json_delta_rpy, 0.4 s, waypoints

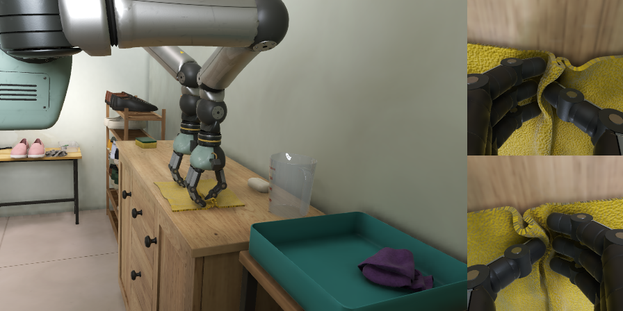R 472 -53 16, -2 1 -100, -97 23 2, 5, tips 0 -8 140, 23 11 144, 0 14 144, -23 10 144. L 500 111 17, -4 1 -100, 97 -23 -4, 3, tips 0 7 141, 23 -9 144, 0 -13 145, -23 -9 144. Base. Camera -19 -865 353, 56 80 -22, 82 -56 7

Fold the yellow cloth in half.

{"right": {"position": {"x": 1.0, "y": 0.2, "z": -3.2}, "rotation": {"roll": -0.1, "pitch": -0.2, "yaw": -0.1}, "grip": 0.00, "thumb": {"thumb_x": 0.0, "thumb_y": 3.7, "thumb_z": -0.5}, "index": {"index_x": 0.0, "index_y": -2.2, "index_z": 0.0}, "middle": {"middle_x": 0.0, "middle_y": -4.9, "middle_z": -0.5}, "ring": {"ring_x": 0.0, "ring_y": -1.2, "ring_z": 0.0}}, "left": {"position": {"x": 0.3, "y": -0.8, "z": -1.1}, "rotation": {"roll": -0.1, "pitch": 0.0, "yaw": 0.1}, "grip": 0.00, "thumb": {"thumb_x": 0.0, "thumb_y": -6.9, "thumb_z": -1.9}, "index": {"index_x": 0.0, "index_y": 3.3, "index_z": 0.3}, "middle": {"middle_x": 0.0, "middle_y": 8.9, "middle_z": -1.7}, "ring": {"ring_x": 0.0, "ring_y": 4.5, "ring_z": -0.4}}, "base": {"forward": -0.1, "left": -0.1, "turn_left": 0.0}}
